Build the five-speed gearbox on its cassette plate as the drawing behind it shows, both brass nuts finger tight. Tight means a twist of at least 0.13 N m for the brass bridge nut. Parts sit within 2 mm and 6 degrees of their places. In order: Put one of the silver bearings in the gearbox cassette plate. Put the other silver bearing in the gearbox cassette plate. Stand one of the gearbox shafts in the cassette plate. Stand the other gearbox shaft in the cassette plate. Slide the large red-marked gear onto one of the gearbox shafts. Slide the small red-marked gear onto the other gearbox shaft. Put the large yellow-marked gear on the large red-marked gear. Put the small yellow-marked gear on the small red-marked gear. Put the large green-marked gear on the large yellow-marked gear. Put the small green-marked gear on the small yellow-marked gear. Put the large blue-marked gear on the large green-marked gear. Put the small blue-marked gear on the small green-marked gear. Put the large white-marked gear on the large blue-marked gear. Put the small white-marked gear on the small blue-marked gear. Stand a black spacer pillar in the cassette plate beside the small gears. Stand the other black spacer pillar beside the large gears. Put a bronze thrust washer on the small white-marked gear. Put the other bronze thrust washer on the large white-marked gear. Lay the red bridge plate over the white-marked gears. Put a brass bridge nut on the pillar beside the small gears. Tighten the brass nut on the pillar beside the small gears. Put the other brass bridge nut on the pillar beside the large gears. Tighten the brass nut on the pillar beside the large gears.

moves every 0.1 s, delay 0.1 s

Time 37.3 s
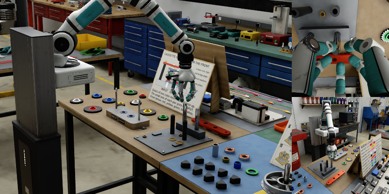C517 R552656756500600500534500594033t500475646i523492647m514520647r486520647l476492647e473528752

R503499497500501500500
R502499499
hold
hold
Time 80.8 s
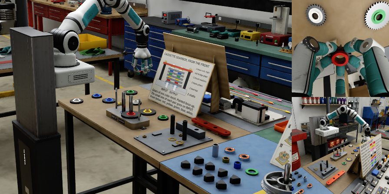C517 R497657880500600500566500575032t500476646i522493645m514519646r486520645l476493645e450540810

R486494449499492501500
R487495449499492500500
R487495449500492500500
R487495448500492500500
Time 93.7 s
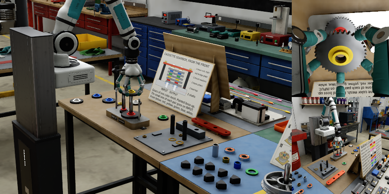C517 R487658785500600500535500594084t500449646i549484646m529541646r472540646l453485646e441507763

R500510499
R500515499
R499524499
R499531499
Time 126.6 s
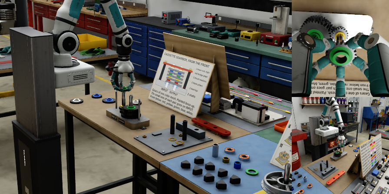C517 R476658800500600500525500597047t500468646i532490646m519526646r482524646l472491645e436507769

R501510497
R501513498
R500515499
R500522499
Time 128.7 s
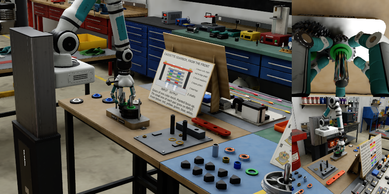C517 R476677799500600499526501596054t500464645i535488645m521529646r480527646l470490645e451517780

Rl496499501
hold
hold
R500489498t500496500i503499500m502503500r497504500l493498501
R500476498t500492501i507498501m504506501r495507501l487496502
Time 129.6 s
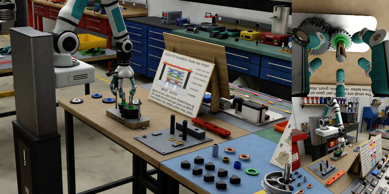C517 R476662799500600500526500596077t500453647i544486647m527538647r473538646l454485647e440509772

R491480527
R487492538500501500500m501501500
R484503543500502500500t500499500i501500500
R483510545500502501500
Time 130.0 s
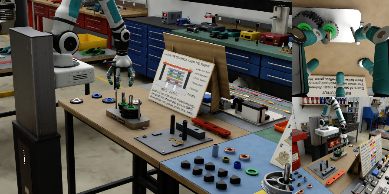C517 R472653810500600499528500596091t500447647i551483647m532543647r468543646l449483647e431506771

R482513546501502501500
R483513546501502500500
R483513546501502500500
R483514546
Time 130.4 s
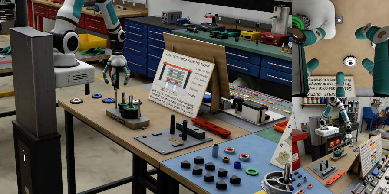C517 R465658831500600499531501595092t500446647i551483647m532544647r468543646l449483647e433511784

R483514546501502500500
R483514545
R483516544501502501500
R484520542
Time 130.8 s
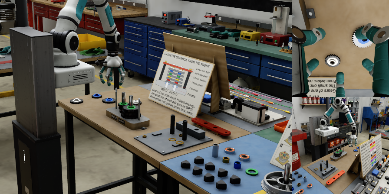C517 R457664852501600499533501594092t500446647i551483647m532544647r468543646l449483647e432519798

R487528535501501500500
R490534526501501500500
R494531514
R498524504
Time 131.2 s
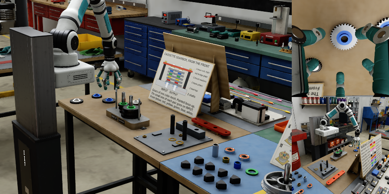C517 R451677868500600499535501594092t500446647i551483647m532544647r468543646l449483647e432531812

R500514499
R500507499
hold
hold
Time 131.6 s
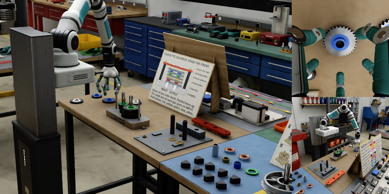C517 R451684870500600499535501593092t500446647i551483647m532544647r468543646l449483647e433536816

R500499498
hold
R500500498
R500507498
R499515497
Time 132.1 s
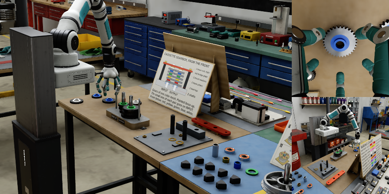C517 R451685869500600499535501594092t500446647i551483647m532544647r468543646l449483647e433536816

R499521497
R500523498
R500520498
R500514498
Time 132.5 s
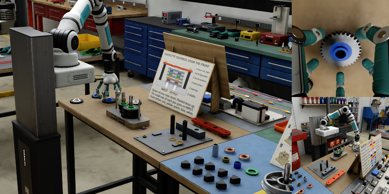C517 R451695869500600499535501593092t500446647i551483647m532544647r468543646l449483647e434542820

R500506499
R500501499
hold
Rm500501500
Rt500502500i498501500m499499500r501499500l501501500
Rt500505500i495502500m497496500r503496500l505502500
Rt500505500
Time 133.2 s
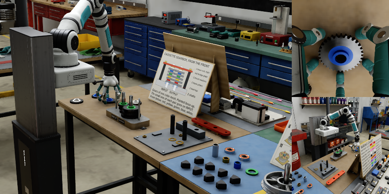C517 R451697869500600500535500594091t500446647i551483647m532543646r468543646l449483647e435545822

Rt500505500i495502500r503496500
Rt500505500i495502500m497496500r503497500l505502500
Rt500505500i495501500m497496500r503497500
Rt500506500i495501500m497496500r503497500l505502500
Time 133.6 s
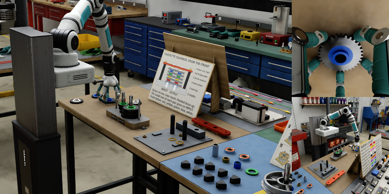C517 R451697869500600500535500594081t500453647i547485647m530540646r471539646l452484647e435545822

Rt500500499i495501500m497496500r503496500l505502500
Ri500499500m497496500r500499500l505502500
Rm500501500r499500500l505502500
Ri501500500m500501500r500501500l501501500
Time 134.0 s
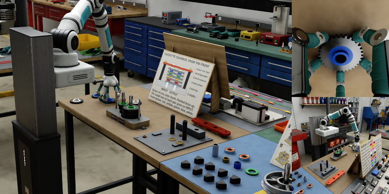C517 R451697869500600500535500593077t500453646i545485647m528538646r473537646l457486647e435545822

Rt500510498i485505497m491488497r509488497l514505497
Rt500521494i471509490m482476490r517476490l527509490
Rt500528490i462512483m476468483r523468483l537512483
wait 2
R499492498
R500481498m478469484
R500465499
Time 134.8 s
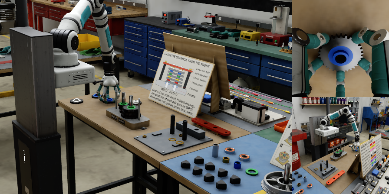C517 R451696869500600499535501593072t500456646i543486646m526536646r475535646l459487646e434545821

R500453498
R501447495
R504448489
R509455477500500500500
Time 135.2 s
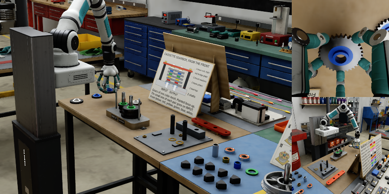C517 R451679868500600500535500594072t500456646i543486646m526536646r475535646l459487646e432532813

R515464465
R519474456
R520481451
R520485449
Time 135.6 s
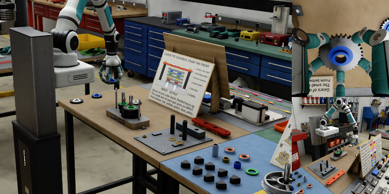C517 R457663855500600500535500594072t500456646i543486646m526536646r475535646l459487646e432519798

R521486449
R521486449
R521486449
R521486449
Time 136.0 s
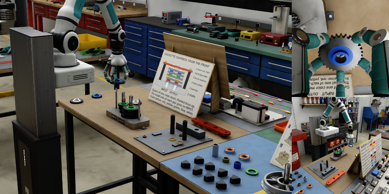C517 R466657833500600500535500593072t500456646i543486646m526536646r475535646l459487646e433511784

R521486449
R521487449
R522487449
R522489449
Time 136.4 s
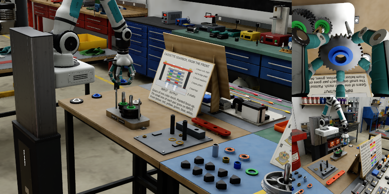C517 R475652811500600501535500593072t500456646i543486646m526536646r475535646l459487646e432506770

R521493450m479469484r520469484
R518504457
R514514467500500499500
R508518480
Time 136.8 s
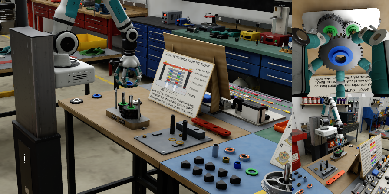C517 R484650790500600501536499593072t500456646i543486646m526536646r475535646l459487646e433504761

R504516491
R501510497
R500505499
hold
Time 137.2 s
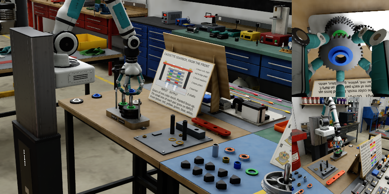C517 R487657785500600501535499594072t500456646i543486646m526536646r474535646l459487646e439507763

hold
hold
R500503499
R500509499
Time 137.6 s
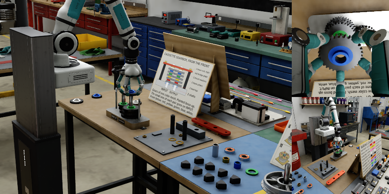C517 R487658785500600501536499593072t500456646i543486646m526536646r474535646l459487646e440507763

R500511499
R500512499
R500519499
R499525499
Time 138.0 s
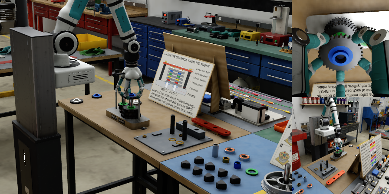C517 R487663785500600500535499593072t500456646i543486646m526536646r474535646l459487646e445509765

R499524499
R499518499
R499508498
R499501498
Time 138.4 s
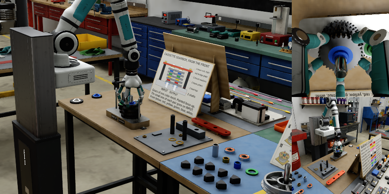C517 R487674785500600500535500593072t500456646i543486646m526536646r474535646l459487646e454516770

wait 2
R500500499t500520493i471509489m484476489r516476489l528508489
Rt500507499i490503498m494491498r506491498l510503498
Rt500499500i500500501m500500501r500500501l500500501
Ri501500500m500501500r500501500l499500500
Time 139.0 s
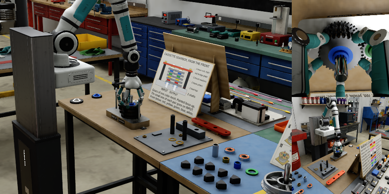C517 R487674785500600500536500593073t500455646i543486646m527536646r474536646l458486646e455516770

R499500499
Rt500500499i500500499m500500499r500500499l500500499
Rt500498500i502499500m501502500r498502500l498499500
Rt500496500i504499500m502503500r497503500l496499500
Rt500496500i503499500
Rt500498500r498502500l497499500
Rl498499500
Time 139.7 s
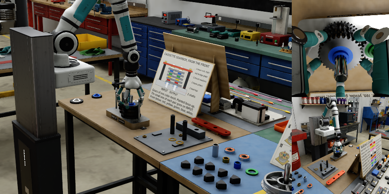C517 R487675785500600500535499593083t500450646i548484646m529540646r471540646l454485646e455516770

Rr499501500
hold
Rl499500500
hold
R500497499i499500500m499499500r501499500l501501500
R500487499t500504500i495501500m497496500r503496500l505502500
R499475499
R498463501t500504500i496502500m497496500r503497500l505501500
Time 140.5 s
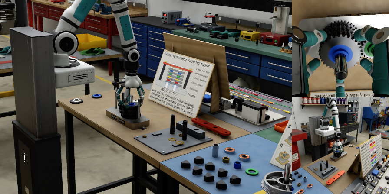C517 R487672785500600500535499593082t500451646i547484646m529539646r471540646l453485646e453515769

R497458504t500500501i499501500m500499500r501500500l501500500
R491463514t500507499i490504498m494492498r506492498l510503498
R485474525t500500501i499500500m499499500r501499500l501500500
R480487537500499501500t500502500i497501500m498498500r502497500l503501500
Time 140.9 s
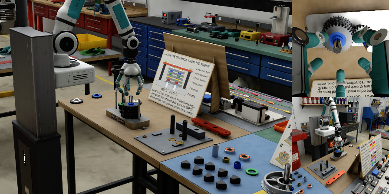C517 R485656788501600501536499593073t500455646i542487646m526535646r474536646l458486646e438506763

R477497544500498501500t500499501i503499501m502503501r498502501l497499501
R475503547
R474507546501499500500
R474508546501499500500
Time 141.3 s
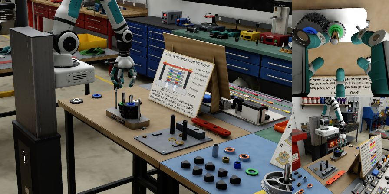C517 R475653806500600500534500594071t500456647i541487646m525535646r475535646l459487646e432506769

R474507546501498501500
R474507546
R474507546501499501500
R475507546
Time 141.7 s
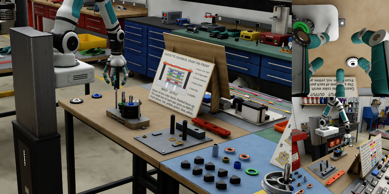C517 R464657827500600500532500595072t500456647i542487647m526536646r474535646l459486647e431509781

R475507546501498500500
R474507546
R474507546501499501500
R474507546501499501500
